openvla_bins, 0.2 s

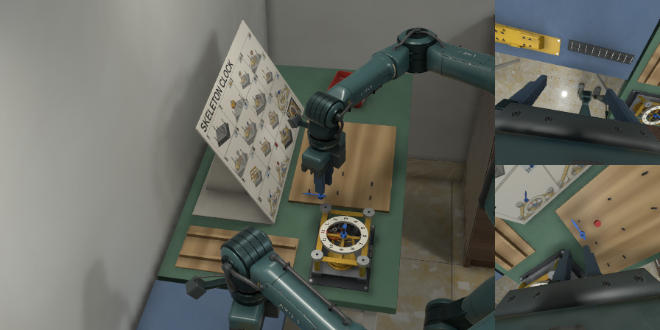R 169 42 1511, 7 73 68, 56 -59 58, 23. L 13 279 1123, 6 73 68, 22 -67 70, 110. Base. Camera 1139, -7 -73 -68

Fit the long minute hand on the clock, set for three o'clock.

127 133 149 124 93 95 53 128 128 128 128 128 128 255 128 128 128
